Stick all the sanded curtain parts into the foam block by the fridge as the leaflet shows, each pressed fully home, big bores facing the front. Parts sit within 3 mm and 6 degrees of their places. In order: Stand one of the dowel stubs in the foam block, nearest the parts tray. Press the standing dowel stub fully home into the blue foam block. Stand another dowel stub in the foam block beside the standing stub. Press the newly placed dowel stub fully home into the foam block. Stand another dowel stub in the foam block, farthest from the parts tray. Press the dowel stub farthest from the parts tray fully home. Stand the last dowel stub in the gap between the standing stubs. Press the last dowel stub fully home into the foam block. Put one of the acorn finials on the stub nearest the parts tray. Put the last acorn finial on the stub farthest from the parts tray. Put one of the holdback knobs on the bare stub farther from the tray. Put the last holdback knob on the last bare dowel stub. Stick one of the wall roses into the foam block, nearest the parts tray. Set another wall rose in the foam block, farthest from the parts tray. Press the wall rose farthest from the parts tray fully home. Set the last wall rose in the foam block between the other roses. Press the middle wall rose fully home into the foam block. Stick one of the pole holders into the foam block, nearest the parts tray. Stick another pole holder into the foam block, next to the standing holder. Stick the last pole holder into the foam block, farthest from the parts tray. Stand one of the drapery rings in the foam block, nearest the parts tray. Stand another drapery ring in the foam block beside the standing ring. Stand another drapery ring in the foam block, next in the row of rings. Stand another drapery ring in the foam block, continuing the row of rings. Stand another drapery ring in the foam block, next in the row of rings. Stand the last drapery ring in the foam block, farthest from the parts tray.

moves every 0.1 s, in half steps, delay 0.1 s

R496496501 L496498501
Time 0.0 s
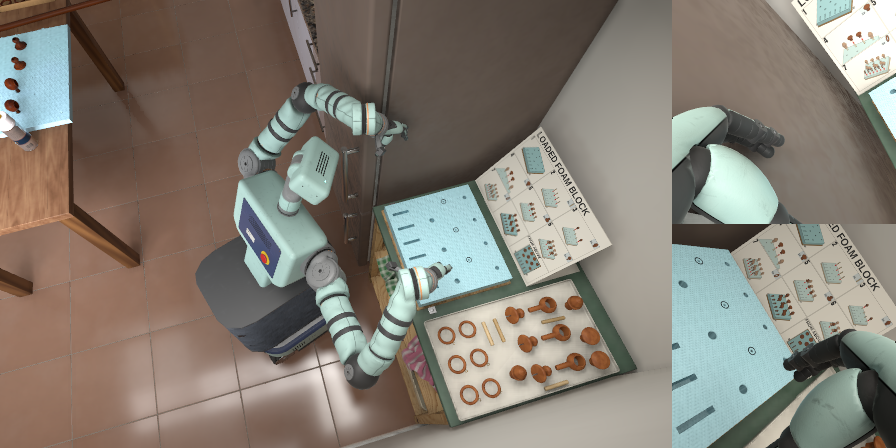C566 R558786336500600500582500557081t513490603i518589604m503590605e510791277 L535761429500600500418500443081t513510603i518411604m503410605e472751466

hold
R500498498
R504502497502502502500e508510501
R508508497505502503500e514516502
R513512494505502503500e516522501
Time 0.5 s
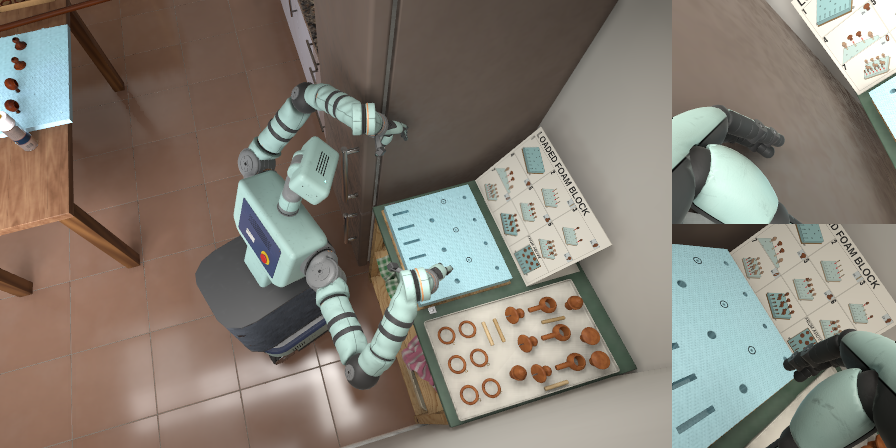C566 R559787336499600501582500557081t513490603i518589604m503590605e510792277 L534761429500600500418500443081t513510603i518411604m503410605e472751466

R517514493505502505500e518524501
R519518495507502507500e525530504 L496496501
R522522496507502507500e527534505
R526526499508502509500e532536509
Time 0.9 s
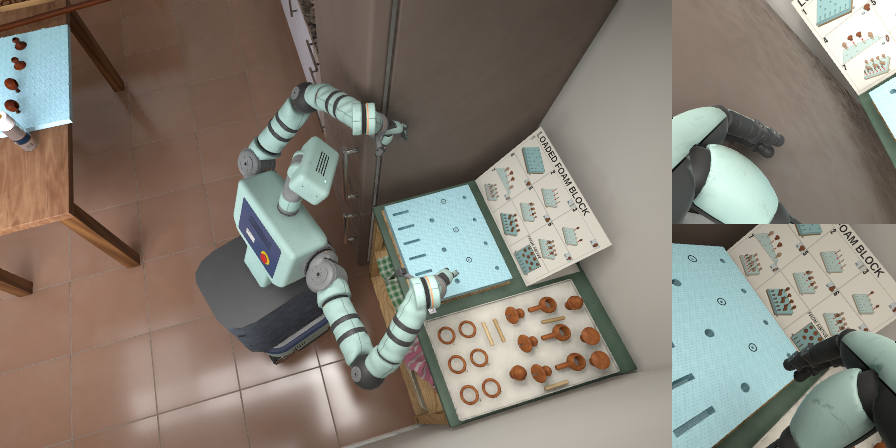C566 R563791334494600507583501556081t513490603i518589604m503590605e514798277 L535761429500600500418500443081t513510603i518411604m503410605e472751466

R531528505506502509500e539534513
R534532510504500510500e542532517
R535532516504500510500e544532521
R536530522504500510500e549532526
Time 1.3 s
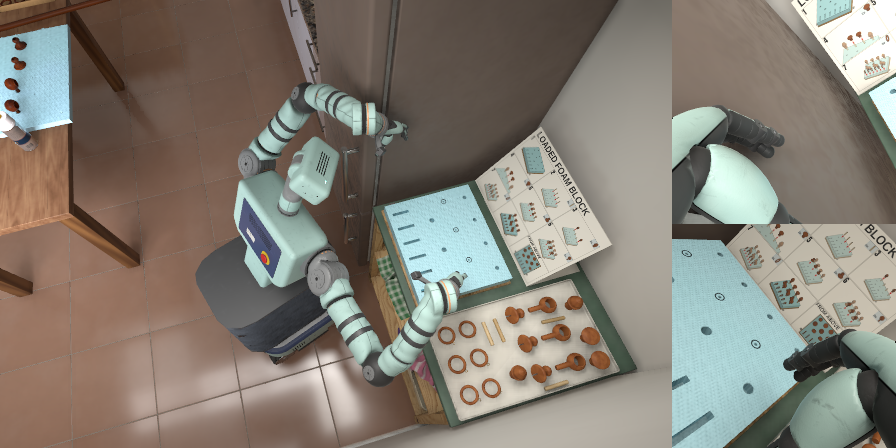C566 R571799336486598511583506555081t513490603i518589604m503590605e522806279 L535761429500600500418500443081t513510603i518411604m503410605e472751466

R538528530501498508500e552530529
R538528534497498507500e553524533
R537524538495498507500e553514537
R536520544495498507500e552510542 Le506508499
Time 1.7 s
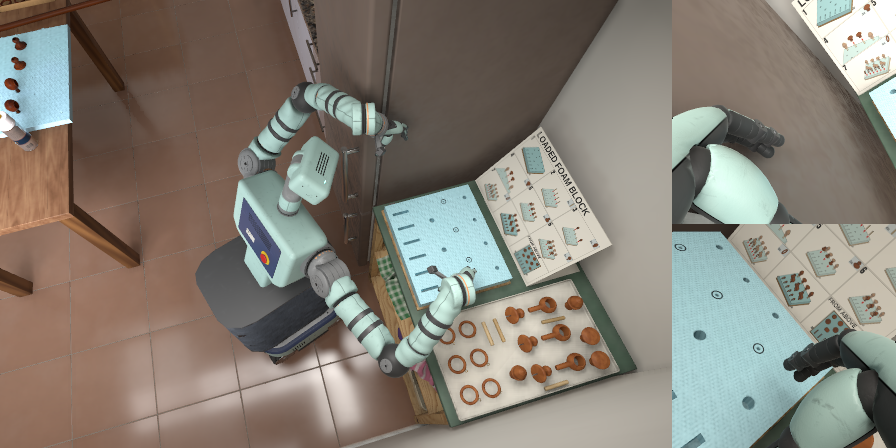C566 R580806342479597510582512556081t513490603i518589604m503590605e533812286 L534761429500600500418500443081t513510603i518411604m503410605e471751466

R535514547493500505500e550502544 Le506504499
R529508548490502504500e546494543 Le506502499
R524506546490502504500e542492545
R524500543488504502500e538486544 Le506508499
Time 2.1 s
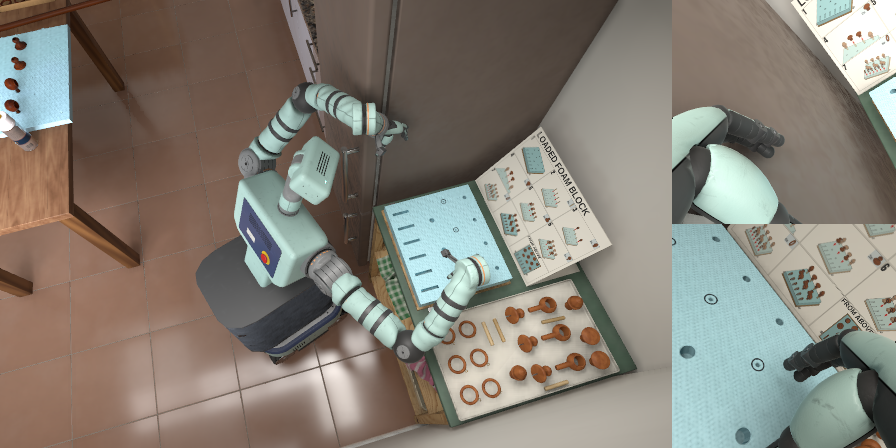C566 R588810353474596504581520555081t513490603i518589604m503590605e543811295 L535761429500600500418500443081t513510603i518411604m503410605e472751466

R525496538488506500500e534480543
R522490533488508500500e529476538
R517486527487510498500e524476534
R518486521487510496500
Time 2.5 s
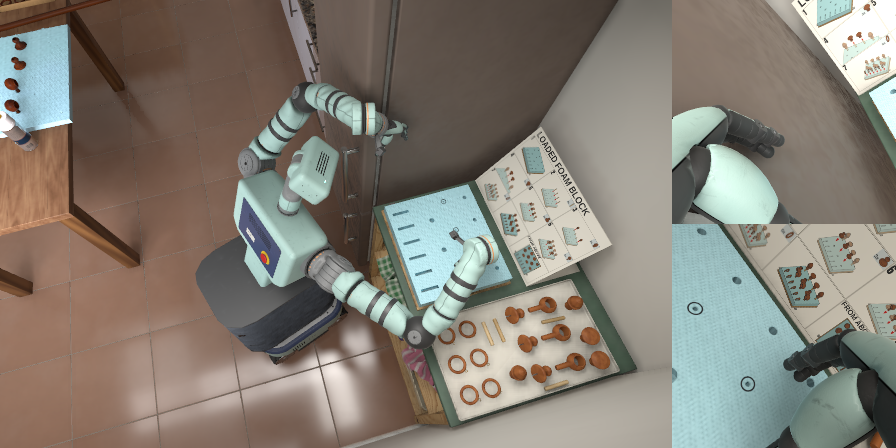C566 R594809360472596495583527549081t513490603i518589604m503590605e550806304 L534761429500600500418500443081t513510603i518411604m503410605e472751466

R519480515487512494500
R516480507489512494500e510474525
R513478502491512495500e507476519
R510478498491512495500e505480515
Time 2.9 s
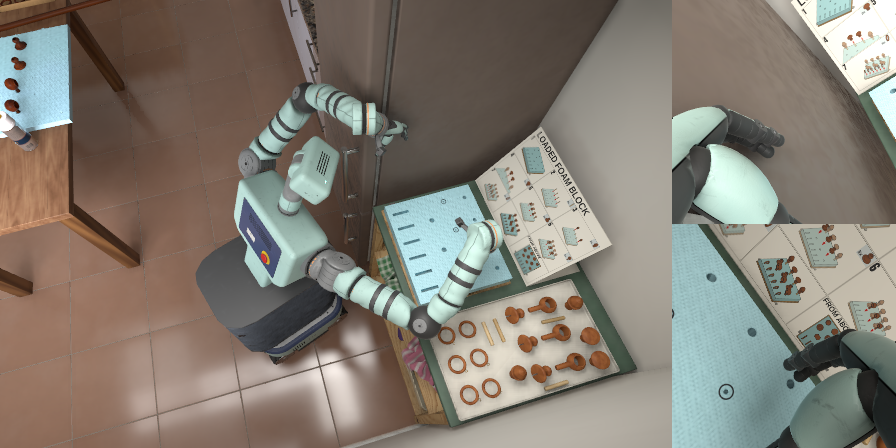C566 R599806363474596488588529538081t513490603i518589604m503590605e553799309 L535761429500600500418500443081t513510603i518411604m503410605e472751466

R510478496491512495500e505480515
R507480495493512495500e504482513
R505482495495510495500e499484506
R505486493495508495500e501490506
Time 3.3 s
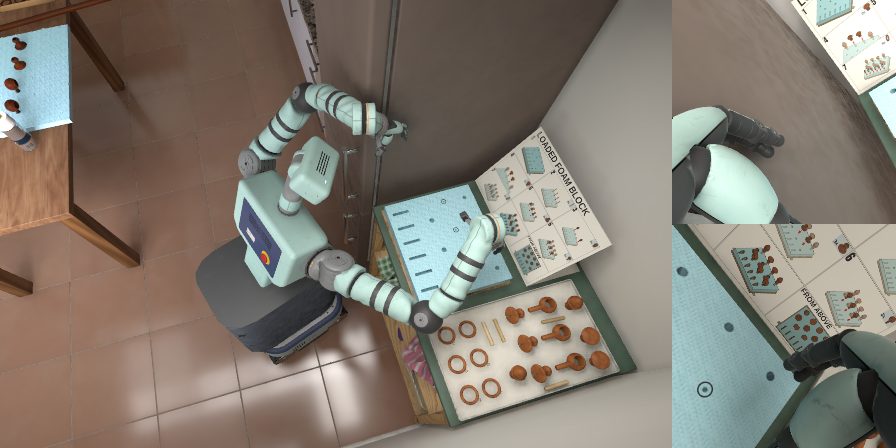C566 R601802362475596484592529528081t513490603i518589604m503590605e554794312 L535761429500600500418500443081t513510603i518411604m503410605e472751466

R503488495495506497500e501494506
R500490498
R498492498
hold
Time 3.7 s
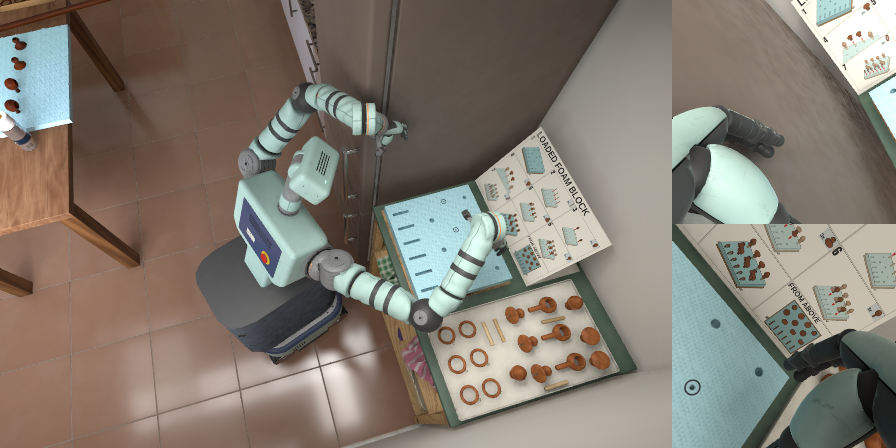C566 R602800360476596483593528524081t513490603i518589604m503590605e553791312 L535761429500600500418500443081t513510603i518411604m503410605e472751466

hold
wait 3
R494494501
R494492501
hold
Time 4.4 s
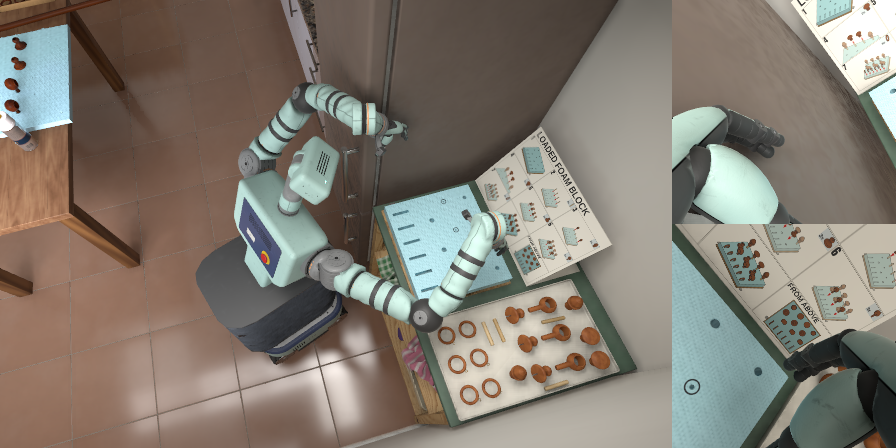C566 R602800360476596483593528524081t513490603i518589604m503590605e553791312 L535761429500600500418500443081t513510603i518411604m503410605e472751466

hold
R496496501
B495498500
B486495500
B475492501
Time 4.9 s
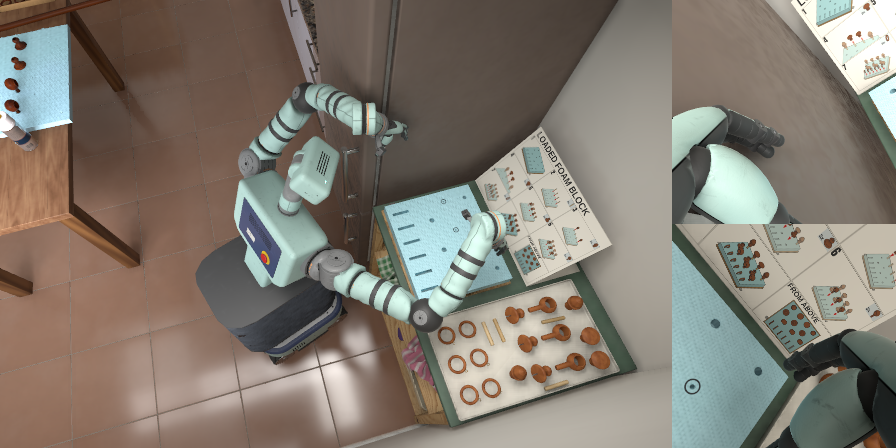C566 R602800360476595482593528524081t513490603i518589604m503590605e553791311 L535761429499600500418499443081t513510603i518411604m503410605e471751465

B464488501
B454484501
B448482501
B444481501
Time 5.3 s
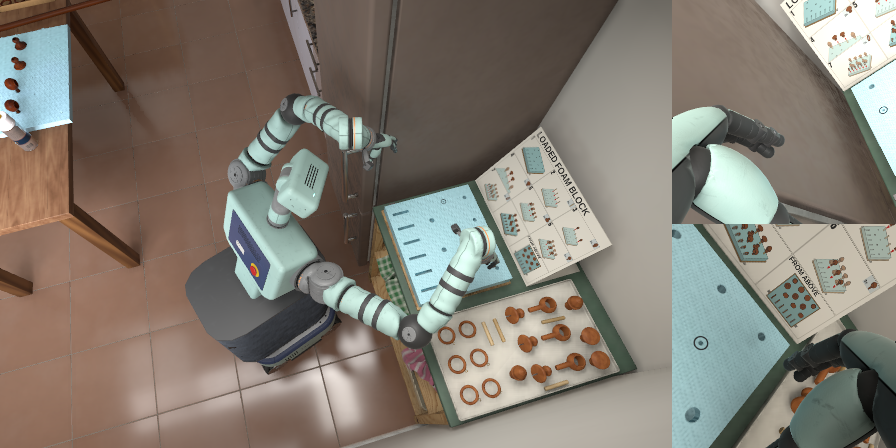C566 R592800347476596483593528524081t513490603i518589604m503590605e543790298 L524761416500600500418500442081t513510603i518411604m503410605e461751452

B441480501
B441480501
B443481501
B448482501
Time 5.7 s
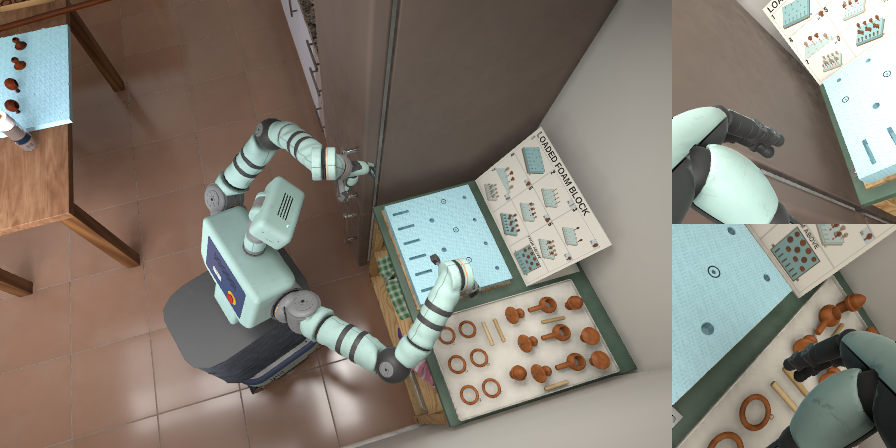C566 R576800326476596483593528525081t513490603i518589604m503590605e528791277 L508761394500600500418500442081t513510603i518411604m503410605e445751431

B456485501
B465488501
B475491501
B487496500
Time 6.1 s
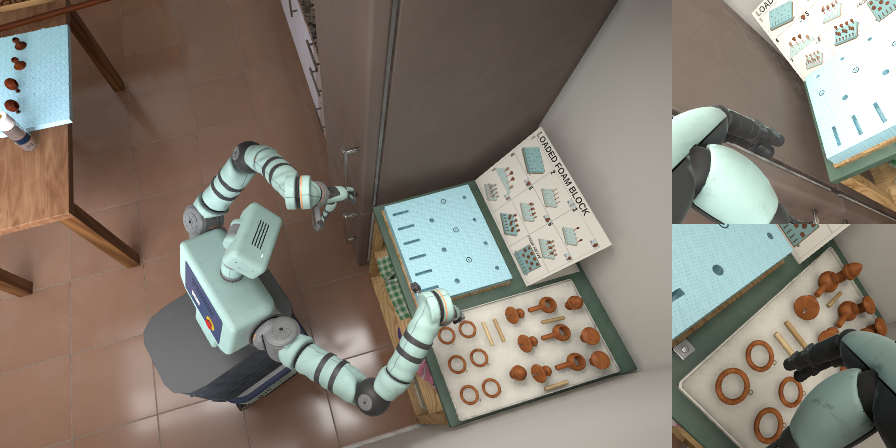C566 R563800309476596483593527525081t513490603i518589604m503590605e516791261 L495760377500600500419500442081t513510603i518411604m503410605e433752414

hold
hold
hold
hold
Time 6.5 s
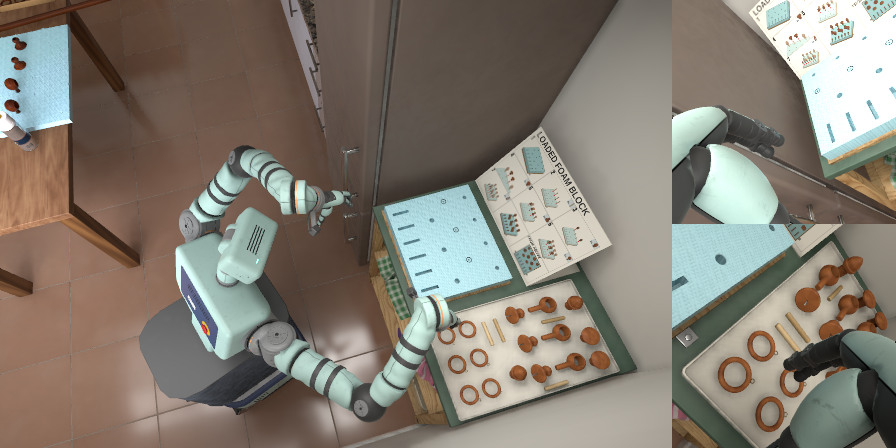C566 R562800307476595482593528525081t513490603i518589604m503590605e514791258 L494761375500600500419500442081t513510603i518411604m503410605e431752411

hold
hold
hold
hold
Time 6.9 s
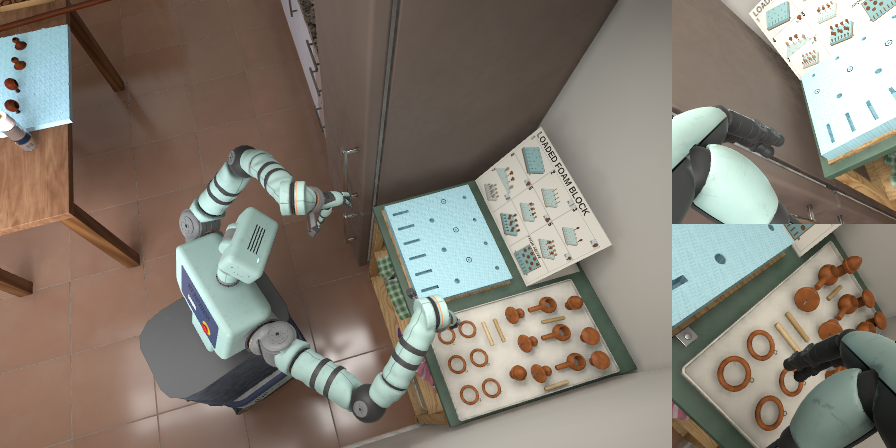C566 R562800306476596483593527525081t513490603i518589604m503590605e513791258 L493761374500600500419500442081t513510603i518411604m503410605e431751411

hold
hold
R496492499 L494492499
R494482499e498486502 L491484497e487478494
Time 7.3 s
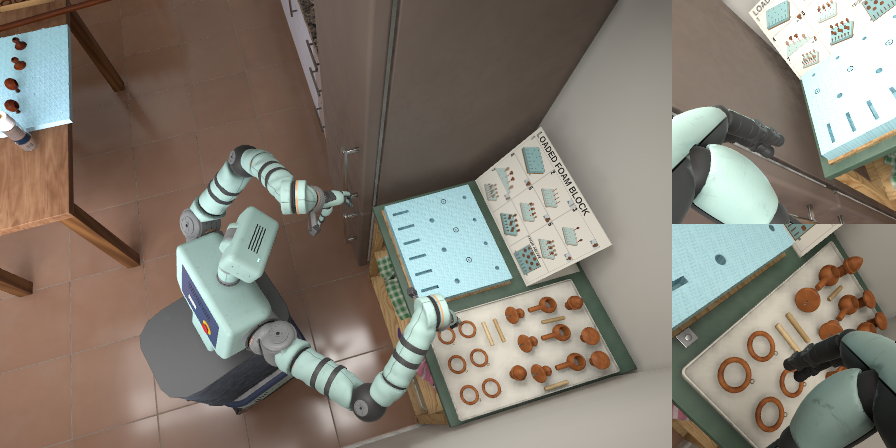C566 R562800307476596482593528525081t513490603i518589604m503590605e513791258 L494761375500600500419500442081t513510603i518411604m503410605e431751411

R494470499e494468499 L491472497e474458490
R491458497502500498500e489454498 L489460496502500498500e476448488
R491452497e492450501 L491454497e480446487
R496446499e493446505 L494448499e481444485
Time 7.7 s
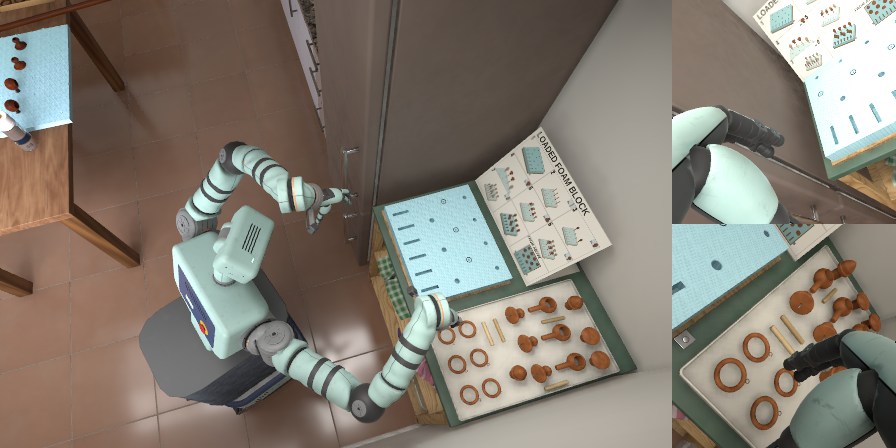C566 R561794306477596483593527525081t513490603i518589604m503590605e511784257 L493755374500600501419501442081t513510603i518411604m503410605e425743408

R498444502e495444509 L498446502e483446483
R498448502e495448507 L498448502e487450484
R496454503e493452505 L498454500e490454490
R496452501e492450503 L496456501e492456489
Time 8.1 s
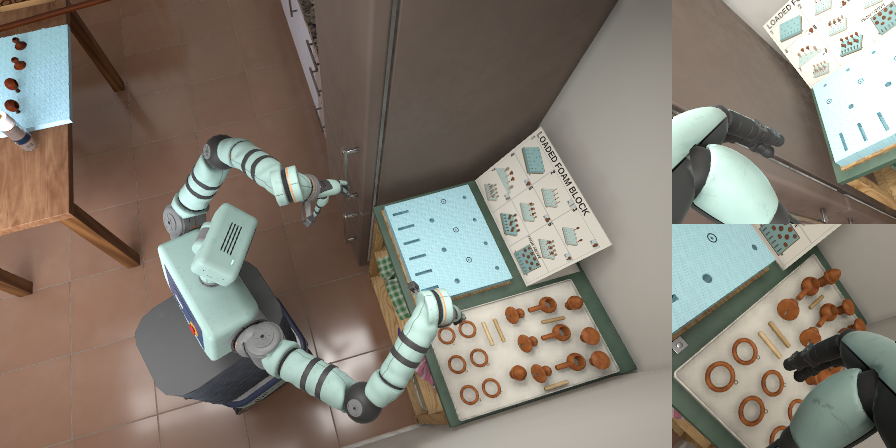C566 R561782306477596483593527525081t513490603i518589604m503590605e509771257 L492743374500600501419501442081t513510603i518411604m503410605e420730404

R496456501e493454503 L496458501e492458491
R496458501e495456505 L498460500e494460491
R498458502e495454505 L498458502e494460491
R498456502e493454505 L498456502e494460491
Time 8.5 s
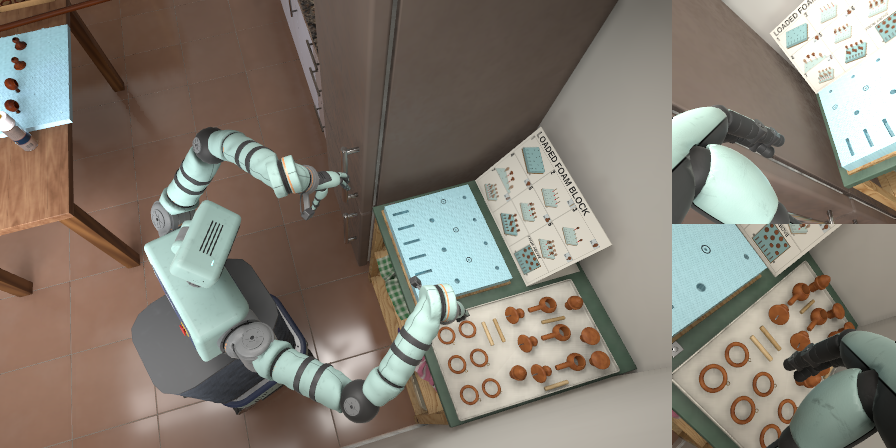C566 R561773306477596483593527525081t513490603i518589604m503590605e507760258 L492734374500600501419501442081t513510603i518411604m503410605e418719402

R496454503e493454507 L496454503e496460489
R498458500e495456505 L496458501e496462491
R498458500e495456507 L498460502e498462490
R498456500e495454507 L498458502e498462488
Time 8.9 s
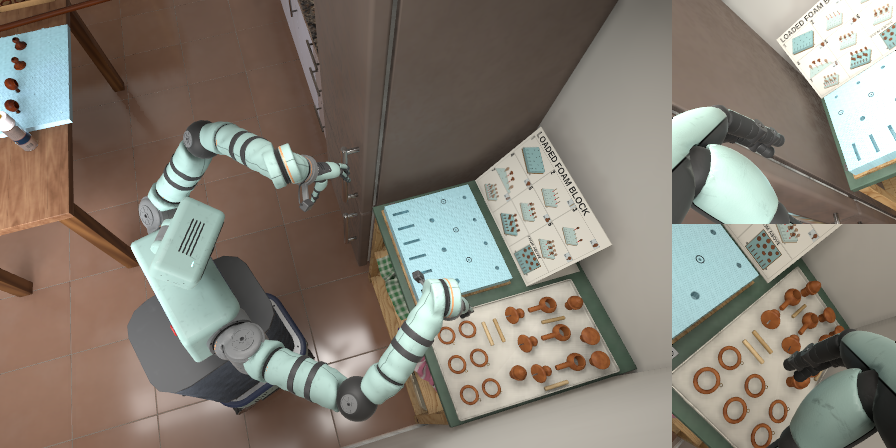C566 R561764306477596483593527525081t513490603i518589604m503590605e506749258 L492725374500600501419501442081t513510603i518411604m503410605e416709400

R496458503e496458509 L498458502e498464490
R496458503e496458509 L498458502e500464490
R498458502e496456509 L498460502e500464490
R498460502500500500500e496458509 L498462502e500466492
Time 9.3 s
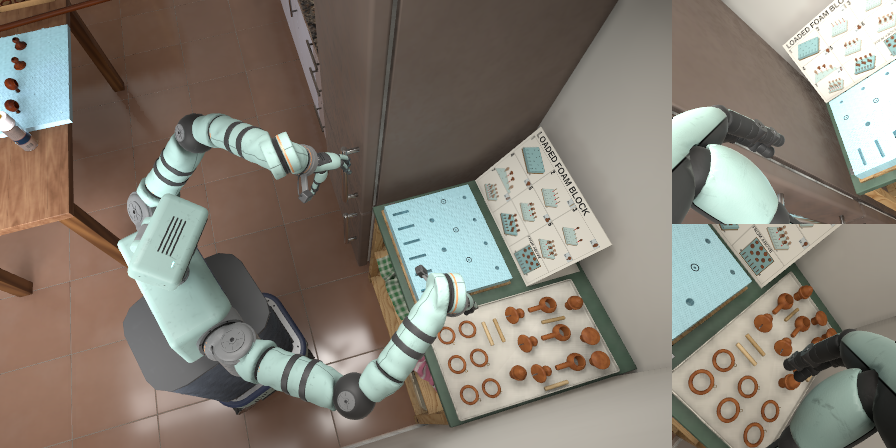C566 R561755306477596483593527525081t513490603i518589604m503590605e504739259 L493716374500600501419501442081t513510603i518411604m503410605e415700398

R496466503e495462507 L498468502498500500500e501468496
R498476500e497470505 L498476502e502474500
R498488500498500500500e499484504 Le504488499
R498496502 L498496502
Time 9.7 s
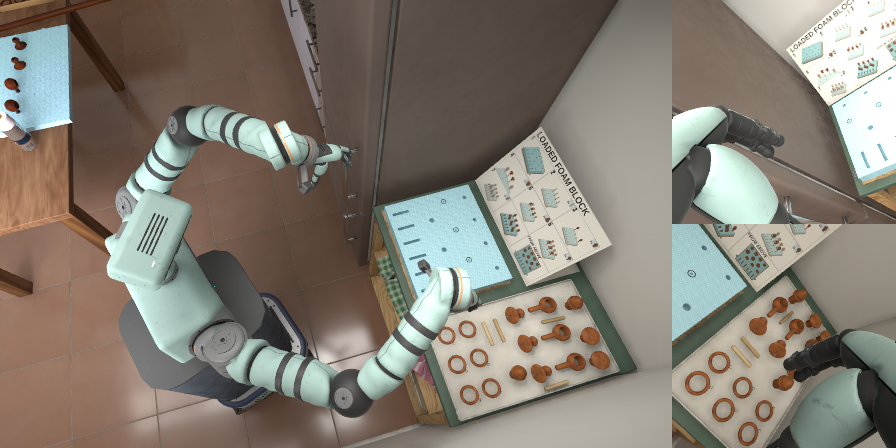C566 R562748306476596483593527525081t513490603i518589604m503590605e503730260 L493709375500600500419500442081t513510603i518411604m503410605e414693397

hold
hold
hold
hold
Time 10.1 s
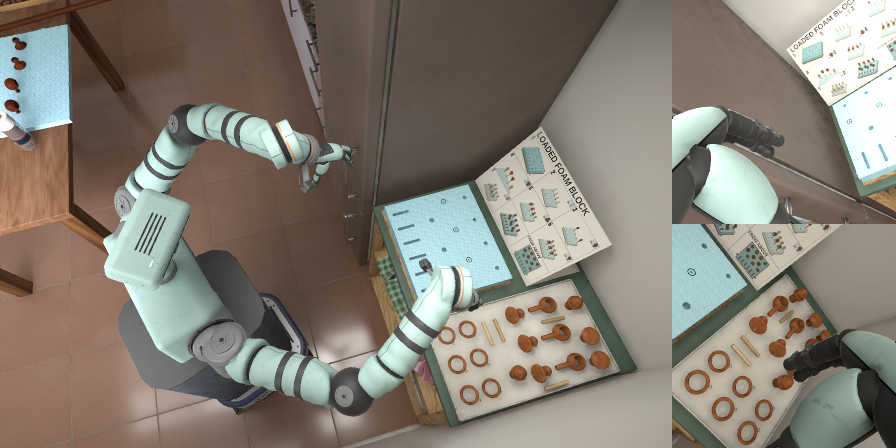C566 R562749307476595482593528525081t513490603i518589604m503590605e503730261 L494709375500600500419500442081t513510603i518411604m503410605e414693397

L494496499
L499504496496502501500
L506516489490506502500
L511530482484508501500
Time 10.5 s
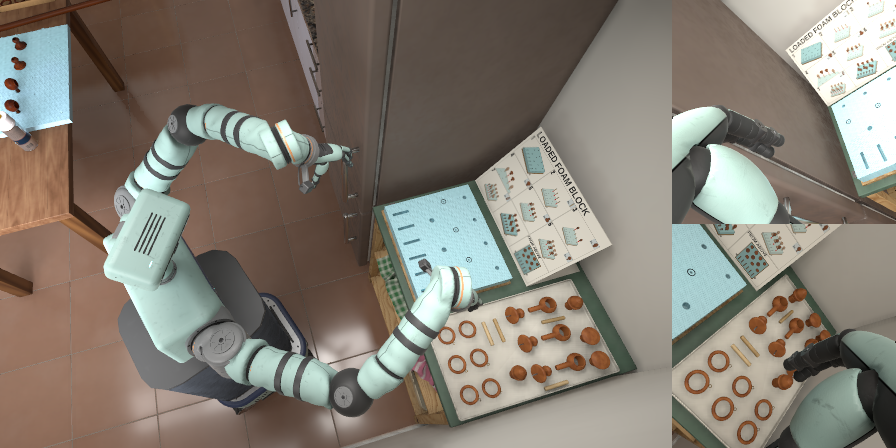C566 R562748306476595482593528525081t513490603i518589604m503590605e503730261 L494710374500600499418499442081t513510603i518411604m503410605e415693397

L515542472478510502500
L519552463470512504500
L521560455462514504500
L519564445453516501500
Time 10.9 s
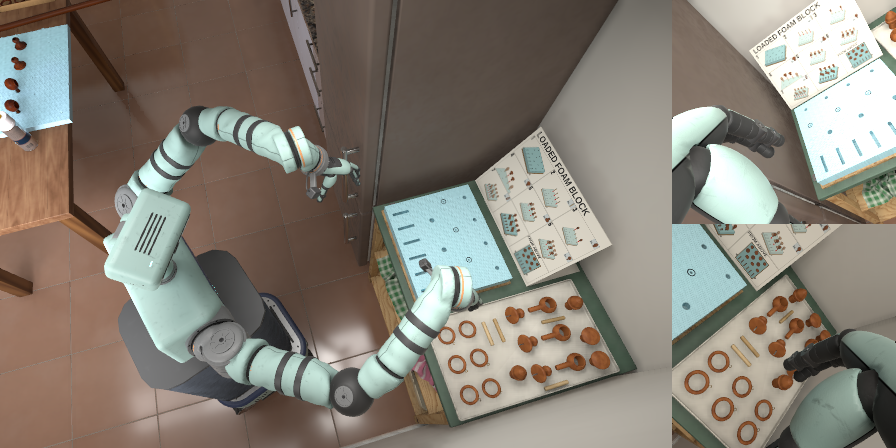C566 R562748307476595482593528525081t513490603i518589604m503590605e503730261 L498720368496598482414488450081t513510603i518411604m503410605e419699400

L516562438445516501500
L513554432437516503500e535586540
L510544431429514500500
L509530435420510500500
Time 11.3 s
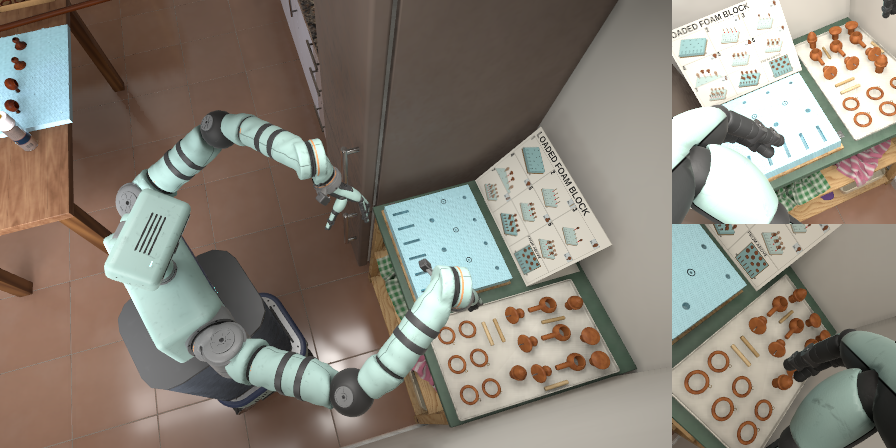C566 R562748306476595482593528525081t513490603i518589604m503590605e503730261 L503733352490584446410469469081t513510603i518411604m503410605e426713408

L508510447412506500500
L505488466405500497500
L507468496399492494500e505640534
L511454534393484495500e493654526
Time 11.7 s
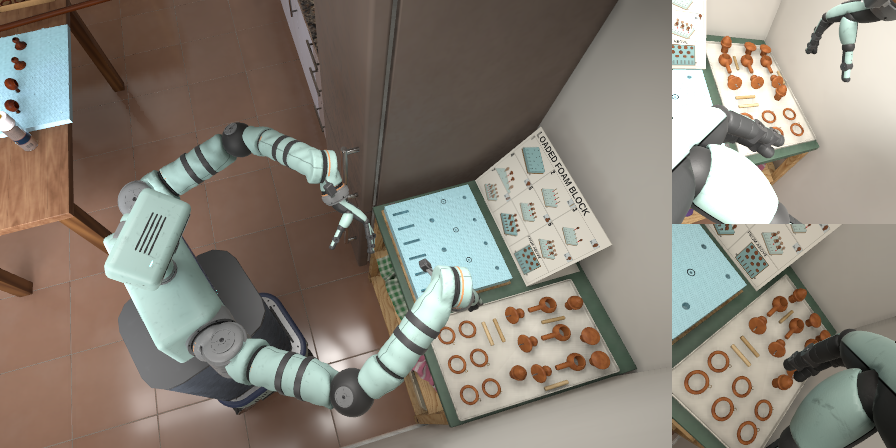C566 R562748306476595482593528525081t513490603i518589604m503590605e503730260 L505735339487535407409460497081t513510603i518411604m503410605e430737417

L516454578391476494500
L513482616398468492500
L505540625423462491500
L489604604455458489500
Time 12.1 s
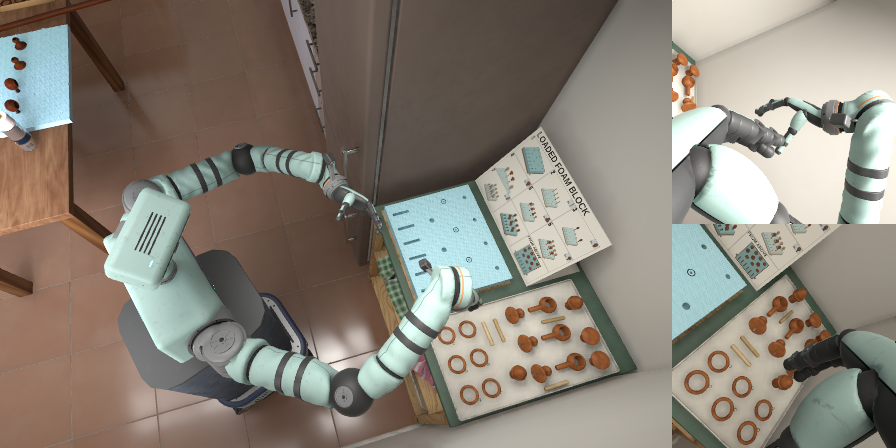C566 R562748307476595482593528525081t513490603i518589604m503590605e503730260 L510726355504459409406468510081t513510603i518411604m503410605e425770423

L471642577478456490500
L453650559488456492500
L435648552494454493500
L426644556505444493500e373616440
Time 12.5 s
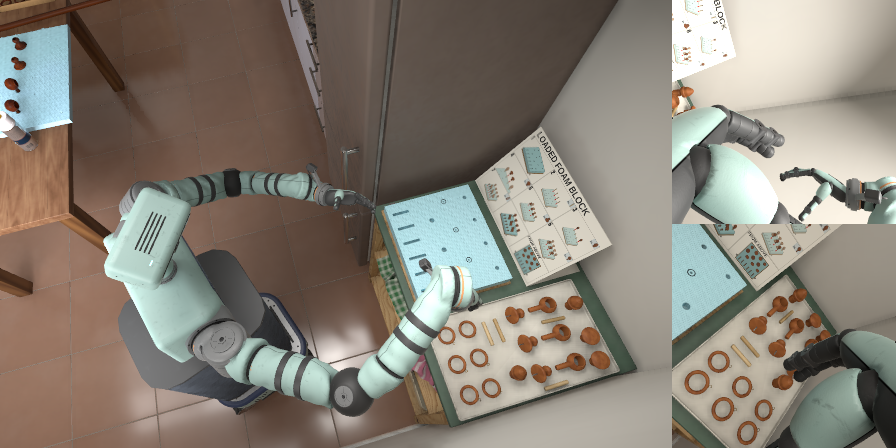C566 R562748307476595482593528525081t513490603i518589604m503590605e503730260 L506753374528439426404475485081t513510603i518411604m503410605e405802420

L421646571525426493500e364596434
L412652589552410495500
L394650593574402503500
L376640581586406511500
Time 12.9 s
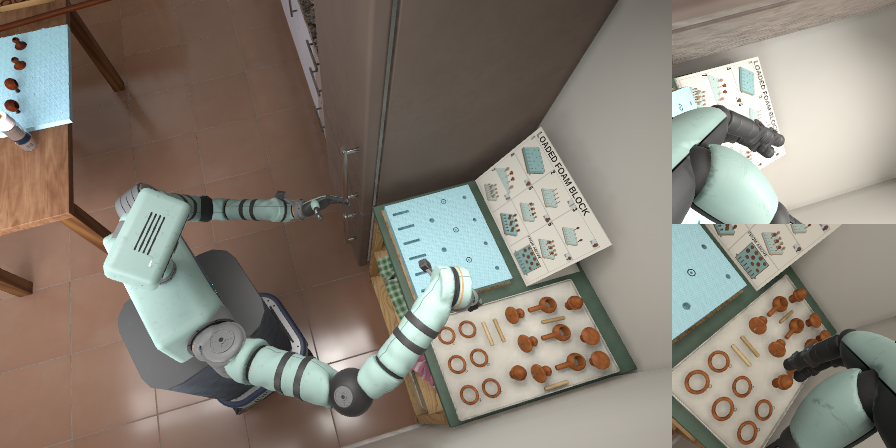C566 R562748306476595482593528525081t513490603i518589604m503590605e503730260 L490788391563451440427489433081t513510603i518411604m503410605e375823408

L368634562584422524500e362516424
L366628546575442538500e371500416
L364624536567456550500e380486412
L359626529563466557500e389472415
